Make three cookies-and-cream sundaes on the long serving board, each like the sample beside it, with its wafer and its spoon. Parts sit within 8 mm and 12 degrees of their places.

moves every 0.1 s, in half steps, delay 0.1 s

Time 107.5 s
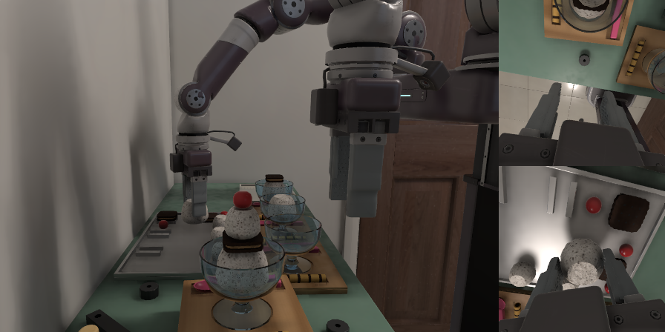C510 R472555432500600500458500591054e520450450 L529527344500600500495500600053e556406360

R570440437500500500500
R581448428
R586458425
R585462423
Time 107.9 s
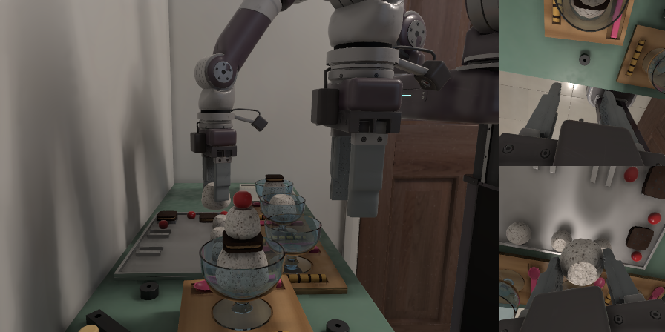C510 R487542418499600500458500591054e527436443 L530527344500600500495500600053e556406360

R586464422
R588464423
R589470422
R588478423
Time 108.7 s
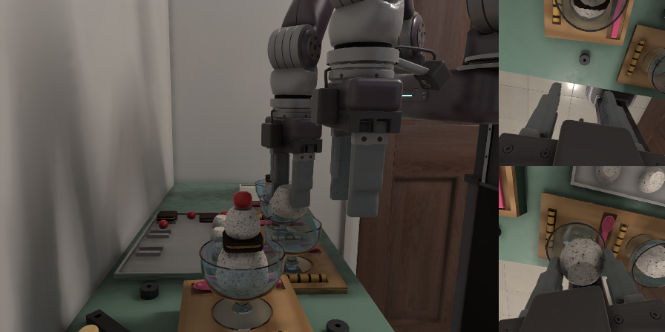C510 R518539388500600500458500591054e547428424 L530527344500600500495500600053e556406360

R503526500
R501508501
hold
hold
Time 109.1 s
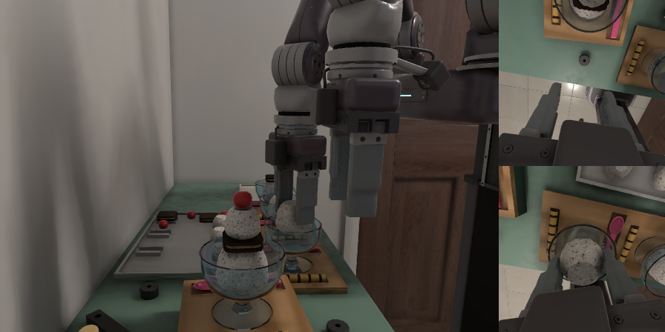C510 R519543387500600500458500591054e547433422 L529527344500600500495500600053e556406360

R501510501
R500520503
R500526503
R501522501
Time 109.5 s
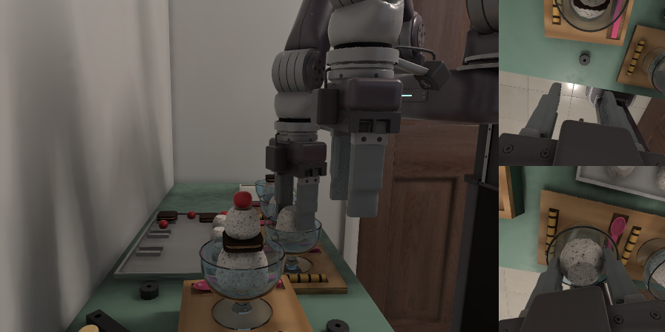C510 R519546387500600500458500591054e547435422 L530527344500600500495500600053e556406360

R501516501
R501508501500500500510
hold
R501498501499500501496
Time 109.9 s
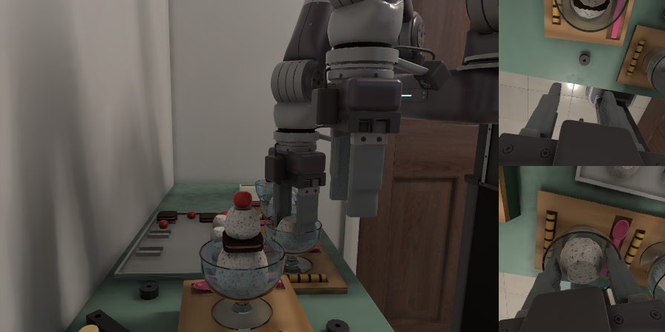C510 R519550387500600500458500591059e546438421 L530527344500600500495500600053e556406360

hold
hold
hold
hold
hold
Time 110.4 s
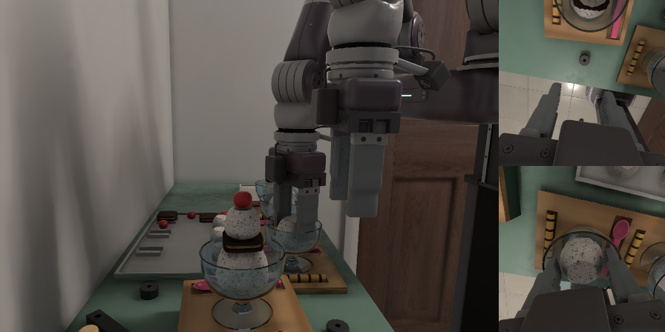C510 R519550387500600500458500591059e546438421 L530527344500600500495500600053e556406360

hold
hold
R503478503
R500456506
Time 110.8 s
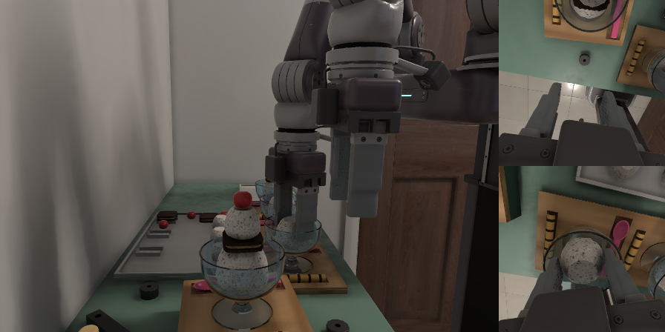C510 R519549387500600500458500591055e546438421 L530527344500600500495500600053e556406360

R488450522500502500500
R472458542501504499500
R453478571501510499500
R438498590500514500495
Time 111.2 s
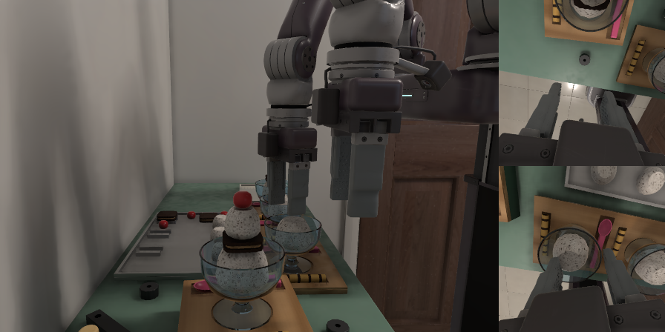C510 R515540393500600500460500592055e545430425 L530527344500600500495500600053e556406360

R430512602500518500500
R430516604501520501500
R432518603501520501500
R432518603501520501500
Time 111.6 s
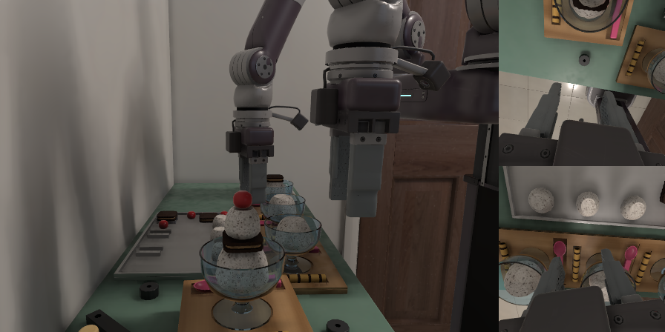C510 R500543413500600499473501596050e536430436 L529527344500600500495500600053e556406360

R430518602501520501500
R429520603501520501500
R433528599501518501500
R440534589501514501500
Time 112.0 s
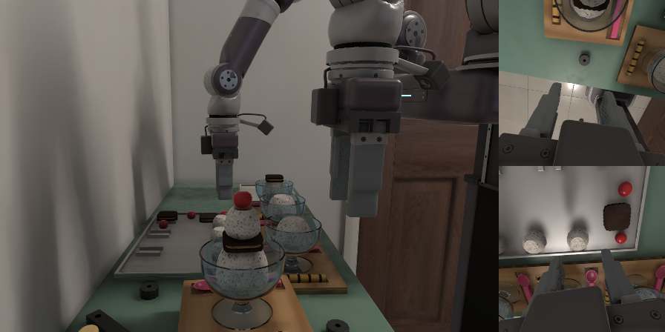C510 R486547434501600499486501599050e526434449 L530527344500600500495500600053e556406360

R457538564501510501500
R476536538
R491522516
R499508504
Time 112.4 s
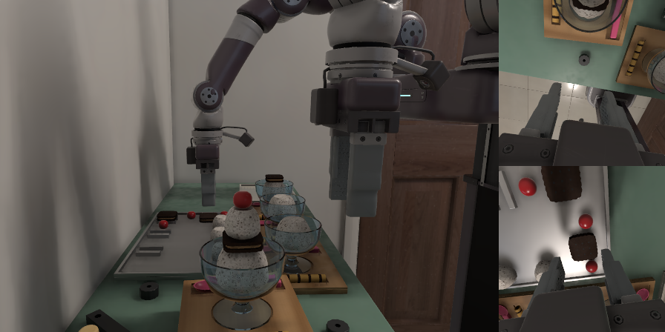C510 R478555446501600500492500600050e520442457 L529527344500600500495500600053e556406360

hold
hold
R501514501
R500530503
